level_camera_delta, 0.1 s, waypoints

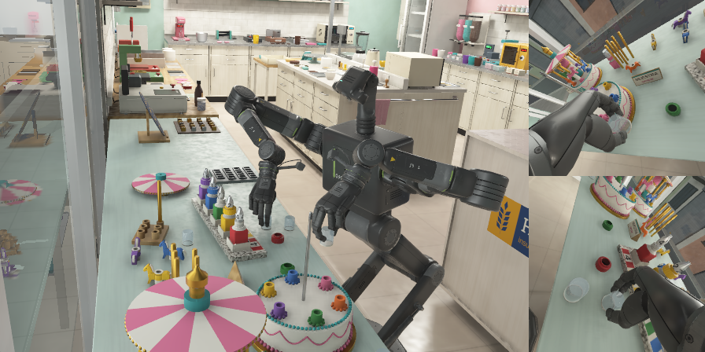R 38 695 1472, 0 100 0, -24 0 -97, 28, tips 15 23 125, 24 67 126, 6 66 126, -10 40 66, -21 39 60. L 184 560 1124, 0 100 0, 78 0 62, 26, tips 15 -26 124, 24 -67 125, 6 -68 125, -10 -43 56, -22 -41 51. Base. Camera 724, 2 35 94, 100 -5 0

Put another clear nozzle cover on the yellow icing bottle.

R500498500500502500485t501511498i500498499m500497498r500500497l500500498 L500500500500502500486t501487497i499506498m501507497r500500500l501500500 B500500500
